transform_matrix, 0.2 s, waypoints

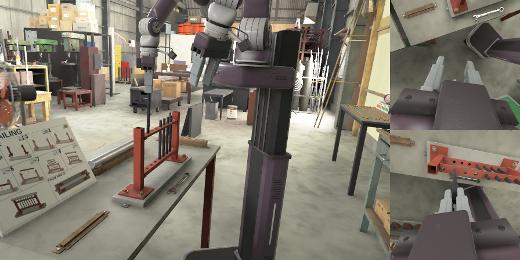R 414 66 406, 0 0 -100, -18 -98 0, 11. L 297 402 472, 18 -30 -94, -85 -52 1, 42. Base. Camera 490 1166 527, -23 -94 -24, -97 22 5
right matrix: 0.985 -0.175 0.005 0.414 -0.175 -0.985 -0.001 0.066 0.005 0.000 -1.000 0.406; gripper: 0.011
left matrix: 0.493 -0.852 0.179 0.297 -0.797 -0.524 -0.299 0.402 0.348 0.005 -0.937 0.472; gripper: 0.042
base: 0.000 0.000 0.000

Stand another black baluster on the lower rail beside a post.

right matrix: 0.983 -0.183 0.013 0.414 -0.183 -0.983 0.000 0.066 0.012 -0.003 -1.000 0.316; gripper: 0.000
left matrix: 0.486 -0.857 0.173 0.297 -0.806 -0.516 -0.290 0.402 0.337 0.001 -0.941 0.472
